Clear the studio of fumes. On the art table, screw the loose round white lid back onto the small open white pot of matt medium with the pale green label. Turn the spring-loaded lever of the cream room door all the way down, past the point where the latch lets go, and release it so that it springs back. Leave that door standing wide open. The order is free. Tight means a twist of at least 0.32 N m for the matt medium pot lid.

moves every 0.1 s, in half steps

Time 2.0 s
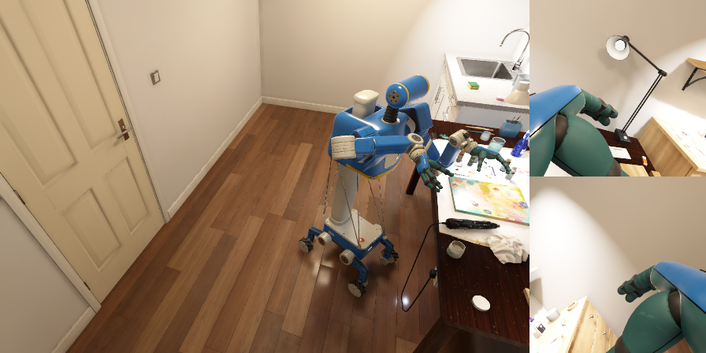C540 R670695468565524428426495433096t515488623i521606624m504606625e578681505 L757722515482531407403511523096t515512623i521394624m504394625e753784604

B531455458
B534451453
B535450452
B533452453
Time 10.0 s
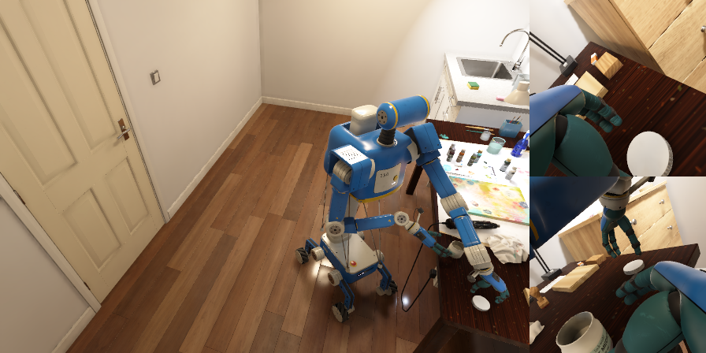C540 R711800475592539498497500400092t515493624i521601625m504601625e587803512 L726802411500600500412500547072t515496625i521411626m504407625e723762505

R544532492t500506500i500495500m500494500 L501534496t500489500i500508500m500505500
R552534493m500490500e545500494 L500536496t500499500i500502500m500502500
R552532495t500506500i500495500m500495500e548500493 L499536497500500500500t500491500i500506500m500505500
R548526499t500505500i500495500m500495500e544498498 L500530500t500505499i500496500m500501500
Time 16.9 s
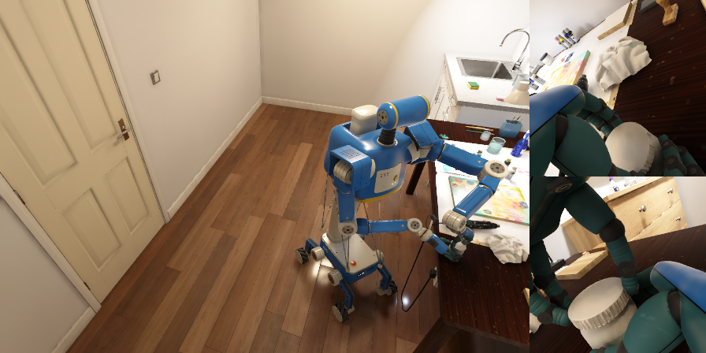C540 R728811474592539498497500400056t516511624i521582625m504583625e603802512 L728799474500600500405500469057t515489625i521417626m504418625e760727520

L497502501e498486495
Le496492494
hold
hold
hold
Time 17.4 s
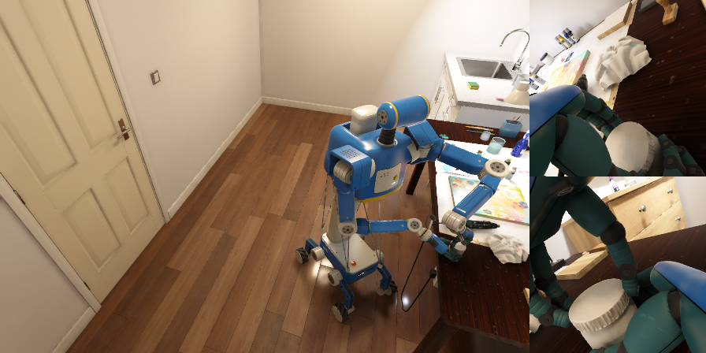C540 R728811474592539498497500400056t516511624i521582625m504583625e603802512 L728800474500600500405500469057t515489625i521417626m504418625e759725519

L497498501499512502500
L497498501499538502500
L499500502500566500500
L499500502500586500500
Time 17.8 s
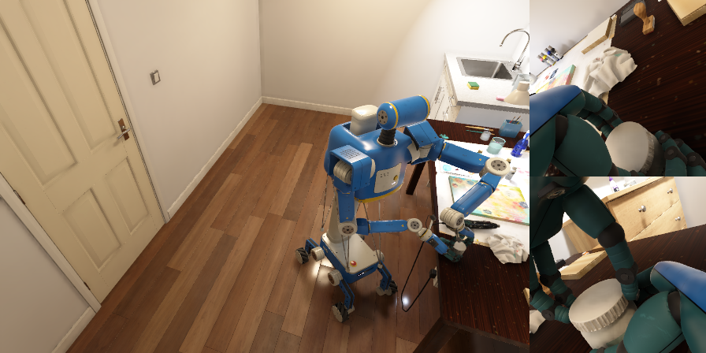C540 R728811474592539497497500400056t516511624i521582625m504583625e603802512 L728800474500600500400500493057t515489625i521417626m503418625e761723522

L499500502500598500500
L499500502500604500500
L500500500500606500500
L500500500500604500500
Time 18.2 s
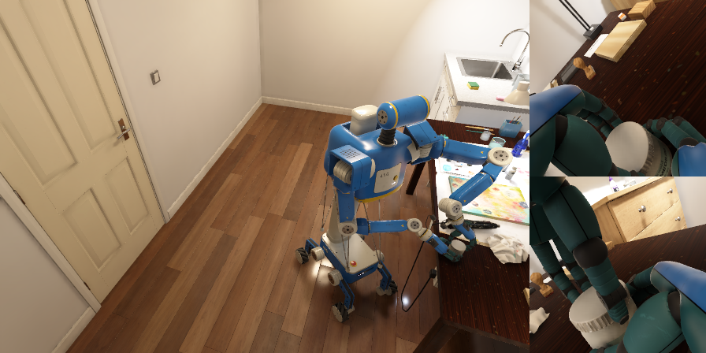C540 R728811474592539497497500400056t516511624i521582625m504583625e603802512 L728800474500600500419500559057t515489625i521417626m503418625e768717534

L500500500500604500500
L497500501499604502500
L497500501499604502500
L497500501502604501500
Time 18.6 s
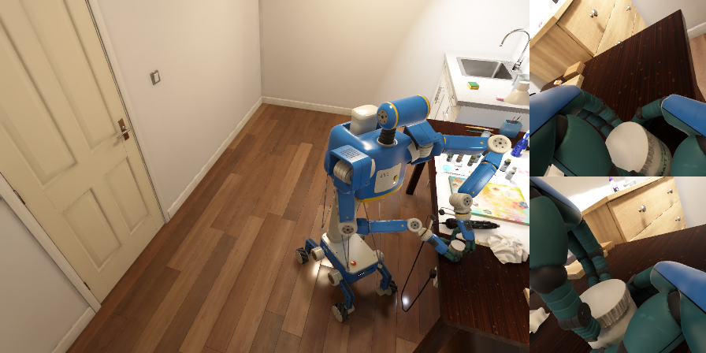C540 R728811474592539497497500400056t516511624i521582625m504583625e603802512 L728800474500600500480500598057t515489625i521417626m503418625e774711551

L497502501502606501500
L483496493498606506500
L468486477491598507500
L500498494497558501500
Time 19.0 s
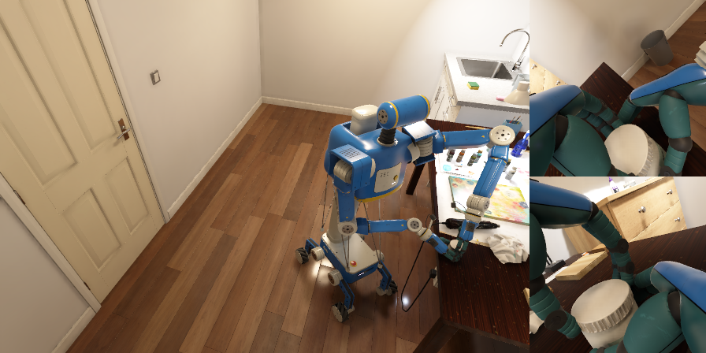C540 R728810474592539497497500400055t516512624i521582625m504583625e602802512 L725800473497600500549502587057t511492624i520421626m503420625e768694544

L519502501500522494500
hold
Lt500475496i499514497
L507500505
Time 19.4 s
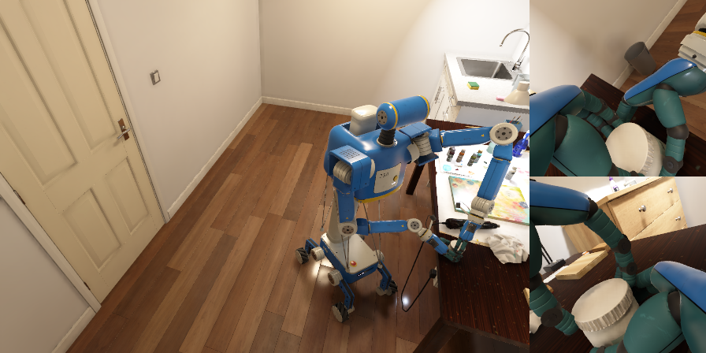C540 R728811474592539498497500400054t516513624i521581625m504583625e603802512 L727800473500600499558501582057t515490625i521418626m504419625e760684535

hold
Lt499477496i499516498m501509498
L499500497500502500500e503506499
L499500497500510500500e504508500
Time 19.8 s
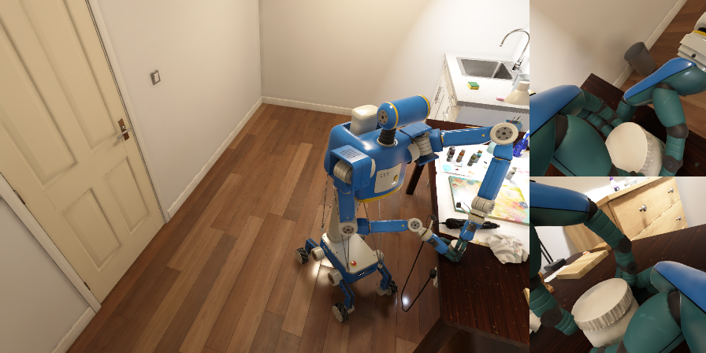C540 R728811474592539498497500400054t516513624i521581625m504583625e603802512 L727800474500600499558501581057t515490624i521418625m504419625e760684535

L500500500501516498500t498477496e501508496
L502500501503520499500e498504493
L503500499501528498500
L501500498500544500500e489504474
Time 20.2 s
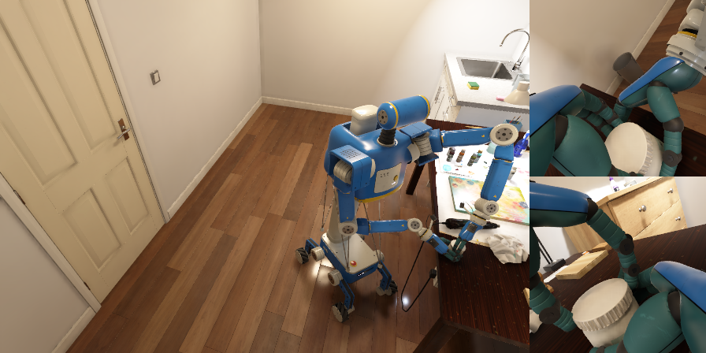C540 R728811474592539497497500400054t516513624i521581625m504583625e603802512 L727800474500600500570501571057t514490624i521418625m504418625e760685534

L501500498501558498500e485508466
L501500498501570498500t498477497e490518466
L501500498501582498500e497534469
L500500500500592500500e502548468
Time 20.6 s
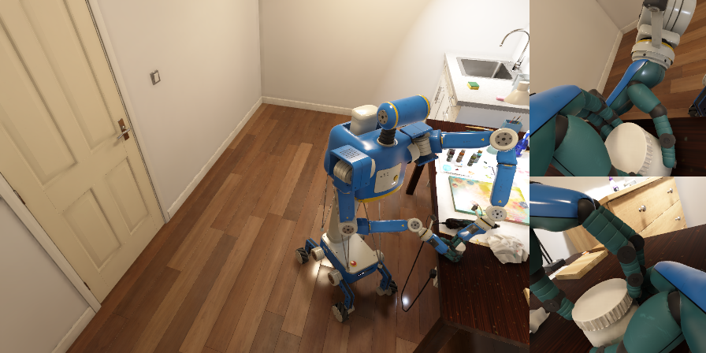C540 R728811474592539497497500400054t516513624i521581625m504583625e603802512 L727800474499600499595501530057t513490624i521418625m504418625e758688528

L501500498501596498500e504560469
L501500498501598498500e502564468
L501500498501596498500e491556462
L501500498499592497500
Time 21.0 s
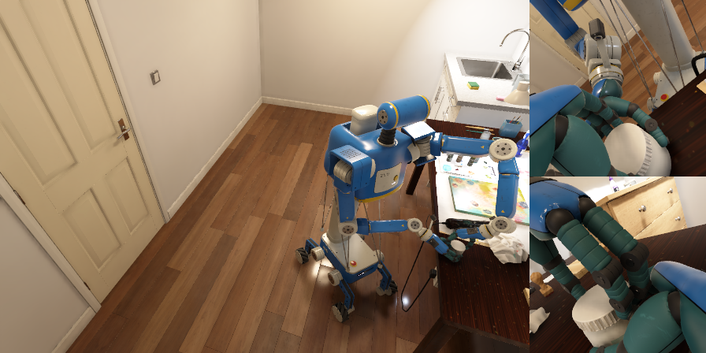C540 R728811474592539497497500400054t516513624i521581625m504583625e603802512 L727800474499600500593501463057t511489624i521418625m504418625e758699521

L499500497499582497500
L497498497499570497500
L497500497501562498500
L498500499500560500500
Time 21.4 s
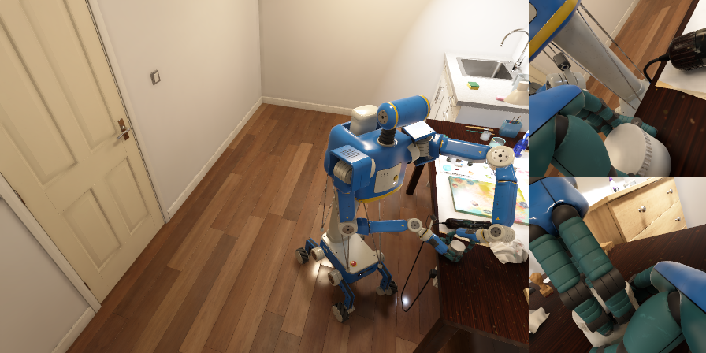C540 R728811474592539497497500400054t516513624i521581625m504583625e603802512 L727801474500600500563501422057t512490624i521418625m504418625e753702513

L498498499498550499500
L498498499499536497500
L498500499499526497500t496476497
L498500499498522499500
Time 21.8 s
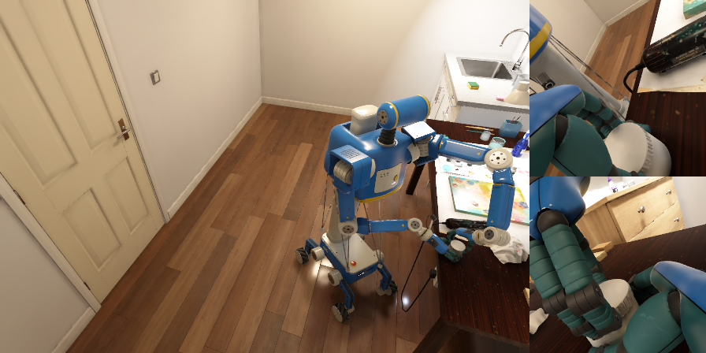C540 R728811474592539496496500400054t517512624i521581625m504583624e603802513 L727801474500600500539501408057t515490624i520418625m503419625e749702510

R497498501500500500500t499522497m500491499 L497496501500500500500
Lt494476496i501516499
hold
hold
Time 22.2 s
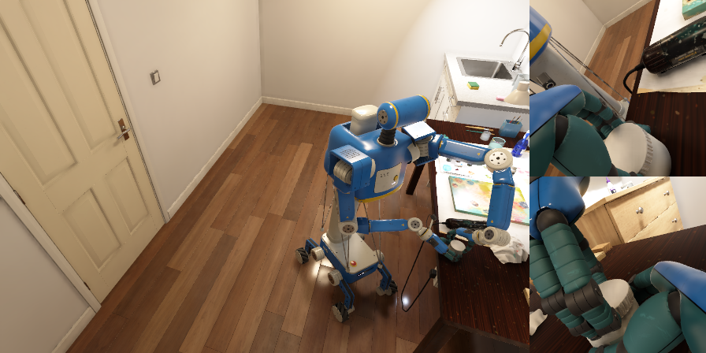C540 R728811474592539495495500400054t517512624i521581625m504582625e604802513 L727800474499600501540501408057t514490624i521418626m504419625e749702510

hold
Rt499520497i500487499m501492499 L498498499t495479497i500514499m501508499
Rt499509500i500494500m500497500 Lt497490499i500506499m501504499
Rt500499500i500501500m500501500 Lt500501500i500499500m500499500
Rt500498500i500503500m500502500 Lt500503500i500498500m500498500
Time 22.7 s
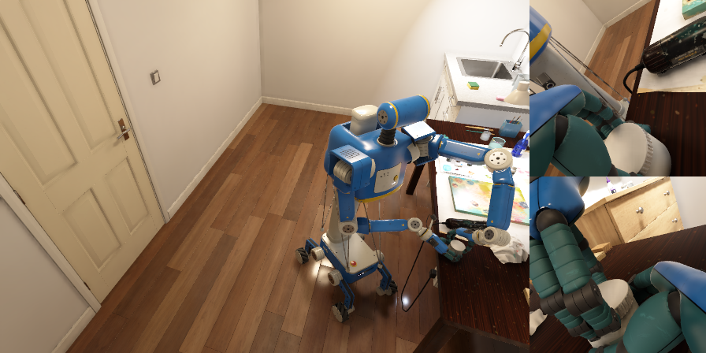C540 R728811474592539495495500400056t517511625i521582625m504583625e604802513 L727800474500600501540501408058t514490624i521417625m504418625e749702510

Rt500496500i500504500m500504500 Lt500505500i500496500m500496500
Rt499495500i500505500m500505500 Lt500505500i500495500m500495500
Rm500505500 Lt501503500m500495500
Rt499498500m500501500 Lt501501500i500498500m500497500
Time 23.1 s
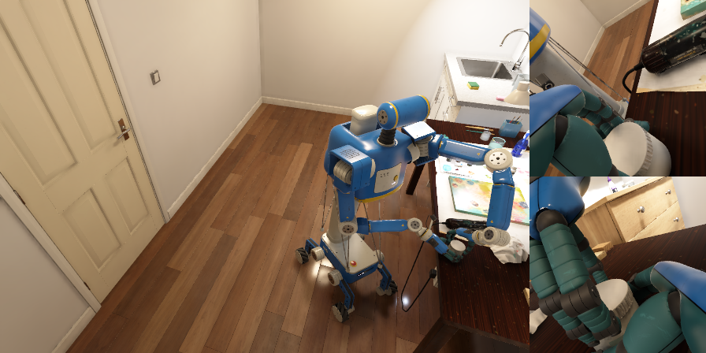C540 R728811474592539496496500400066t516506625i521587625m504588625e603802513 L727801474500600501539501408069t514495625i521412626m503412625e749702510

Rt499498500i500503501m500501501 Lt501499500
R496494500t499495500i500505501m500504501 L497486501m501500500
R488492502i500504500 L497472501
R473484502m500503500 L498450499
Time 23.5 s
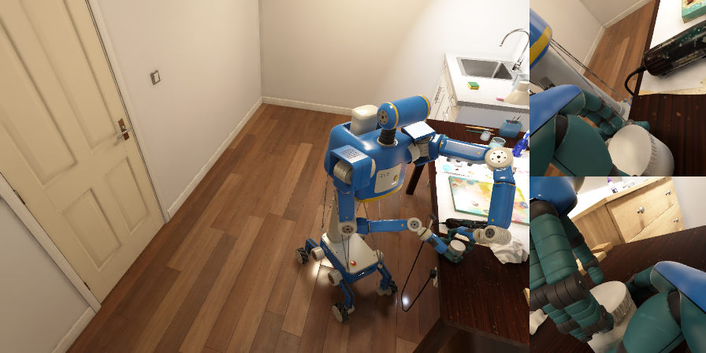C540 R727810474592540496496500400075t515502625i521592626m504592626e603802513 L727797474500600501539501408069t515495624i521411626m504411625e749701510

R458476503 L498428495
R442462499499500502500 L496410488499498502500
R428454493499502504500e441500485 L493404480496496505500t500498500i500501500m500502500
R417450480499504508500e437496473 L487420478490488513500t500495500i500509500m500505500
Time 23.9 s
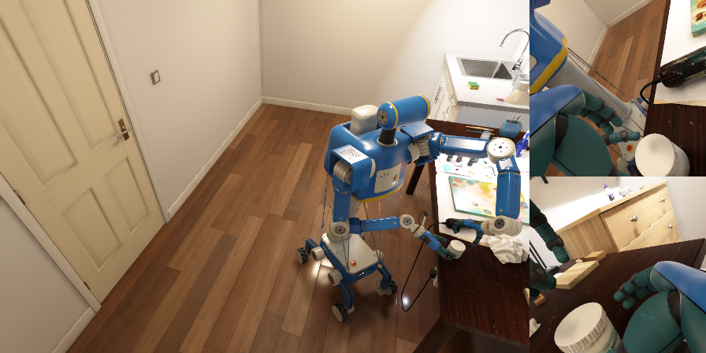C540 R715803473591541495495499400076t515501625i521592625m504593626e593803512 L727780470497600498541499409067t515494624i521412626m504412625e750692514

R410448467499506513500e440492468 L478440474483480526500
R407448457497506518500e444488463 L469464475478470539500t500496500i500504500m500505500
R406448454496508520500t500502500i500498500m500498500e447484460 L465480475474460550500t500496500i500503500m500505500
R408448451497510525500t500511500i500488500m500488500e457482457 L463484473473450552500t500496500
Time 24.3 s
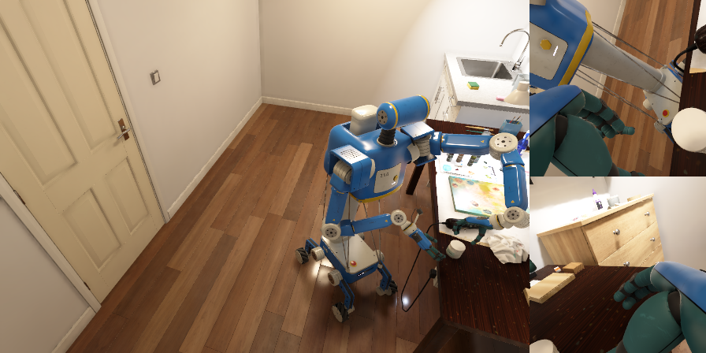C540 R695793464585553490490497401074t515502625i521591625m504592626e581800505 L720773464472594479562501421055t515489624i521420626m504419625e757692523

R409448451498510527500t500511500e467482453 L466480472475446552500t500499500i500501500m499500500
R416448452496512531500t500510500i500495500m500490500e481482450 L471474471480442550500t500493499i500506499m500502499
R420450451495514535500t500503500i500496500e496480445 L477470472483440549500t500499500i500501500m500501500
R424450453494514536500t500503500e508478441 L483466472488438547500t500499500i500499500
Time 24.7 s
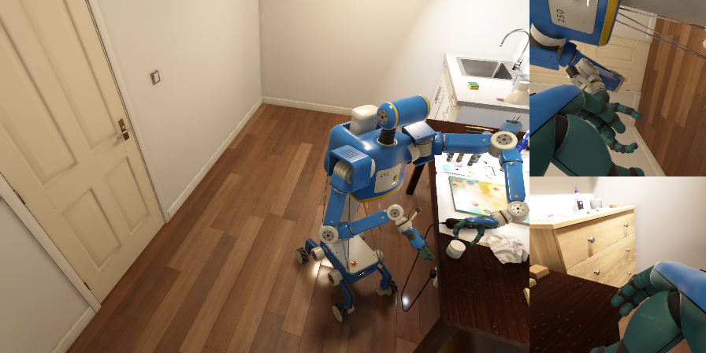C540 R678784453570569482483491402053t515512625i521581625m504580626e576796495 L714767457457576452585517451048t515485624i521423625m504420625e767699536

R424450453495514539500t500501500m500498500e512476436 L488466471492436546500
R424448453495516539500t500499500m500500499e515472435 L495464470500434545500
R425448451495516539500t500501500e514466432 L501464470504432545500
R426452454496514537500m500501500e511462433 L507466472507432542500
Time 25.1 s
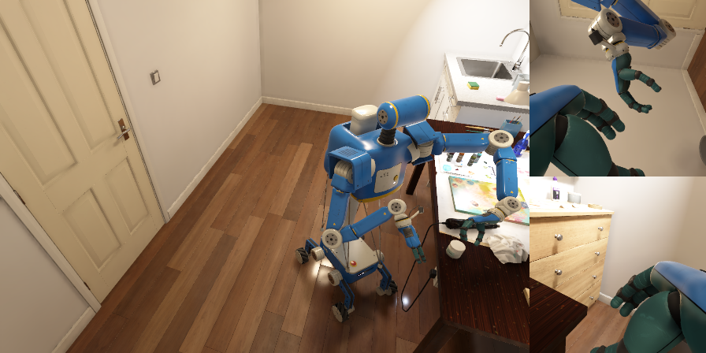C540 R661775443546585474477483404051t515513625i521579625m504579625e578791482 L713760450462564433589545493050t515485624i521421625m504420625e772705548

R430454455497514535500e511468444 L511468477512434541500
R444460463495512530500e550512505 L517468479515434538500
R457470472496508522500e576544552 L521470480520434536500
R473486487499506514500e563540553 L520478488521442530500
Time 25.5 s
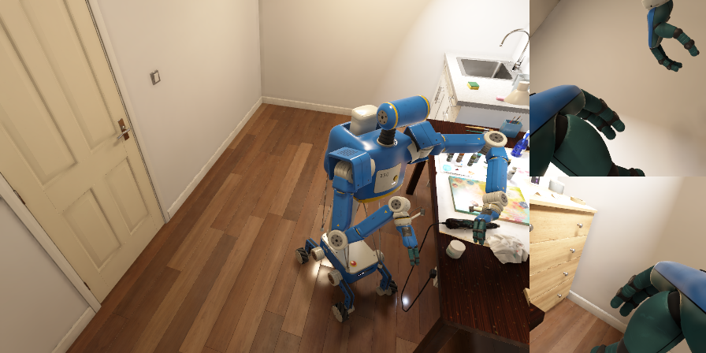C540 R650768435528591469475476406050t515514625i521579625m504580625e587792481 L718754444479565427567564538050t515485624i521421625m504420625e775713559

Re531516525 L515486495518456524500
L512490496518464520500
Re508504507 L515488495519462518500
L521486495526452521500
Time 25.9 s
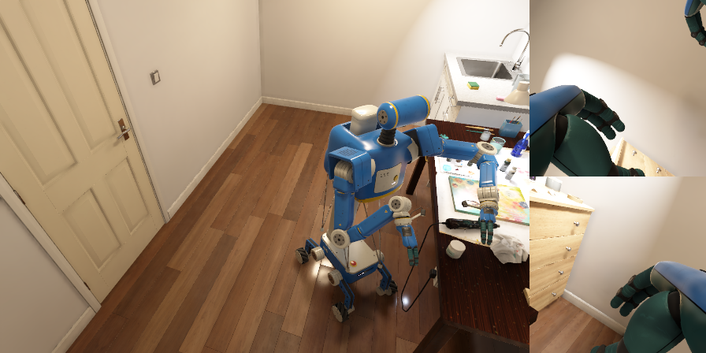C540 R650768435526591469474475407050t515514625i521579625m504580625e591794484 L721753444489573433543565563050t515485624i521421625m504420625e775732565

L529484498532442523500
L529484503534442522500
L524488505531450519500
R496498500 L516492504523464511500
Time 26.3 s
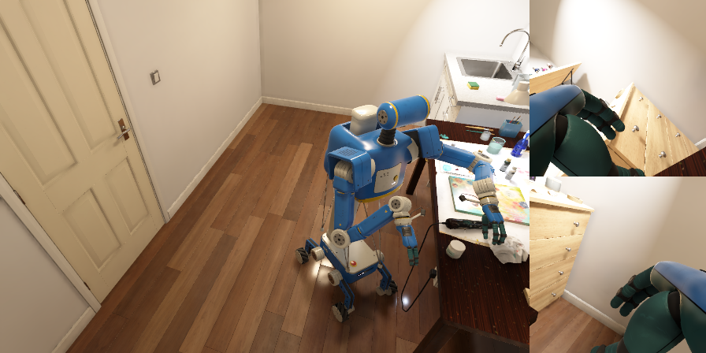C540 R650768435526591469474475407050t515514625i521579625m504580625e591794485 L728751445499586449506551586050t515485624i521421625m504420625e772744560

L509494504515478506500
L503496503507490503500
hold
hold
hold
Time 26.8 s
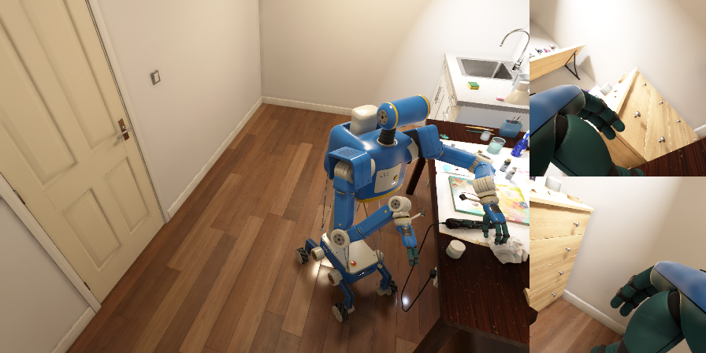C540 R649768435526591469474475407050t515514625i521579625m504580625e591794485 L729751445500588453499547588050t515485624i521421625m504420625e772743557

B500499498
B500497494
B500495487
B501492481
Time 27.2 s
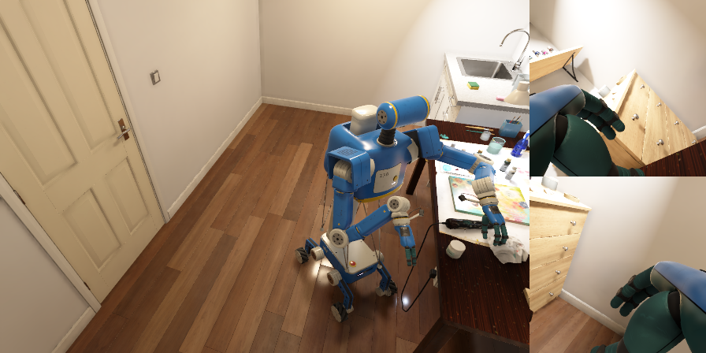C540 R646768435525591468472475407050t515514625i521579625m504580625e588794485 L726751443499588453501547588050t515485624i521421625m504420625e771743554

B501489475
B501486468
B500484462
B500482457
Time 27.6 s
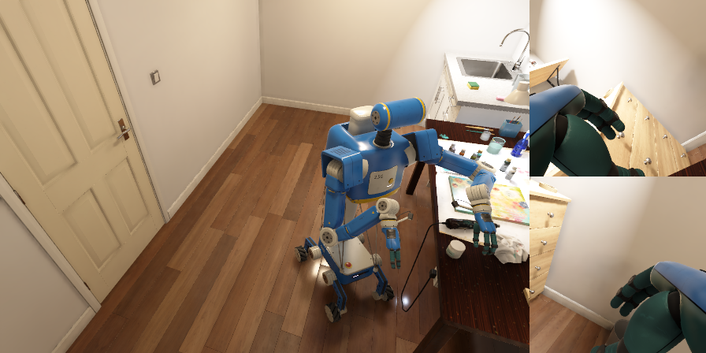C540 R629768431522591466463475410050t515514625i521579625m504580625e576794487 L709751432495588453509547588050t515485624i521421625m504420625e764743538

B500480452
B501477446
B501475440
B500474436
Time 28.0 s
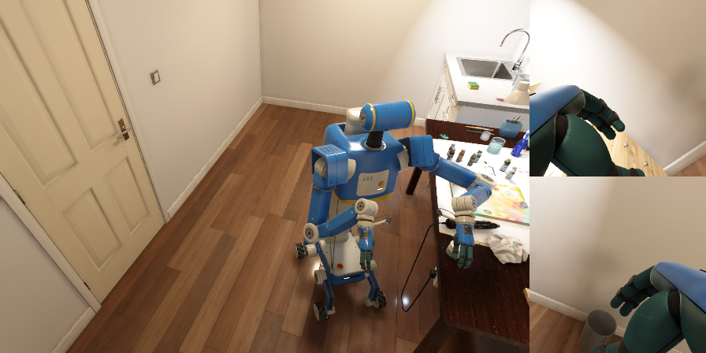C540 R599768430516591463449475417050t515514625i521579625m504580625e556794494 L678751418487588455523547585050t515485624i521421625m504420625e749743514

B500472432
B500470429
B500469426
R498498502 B500467423
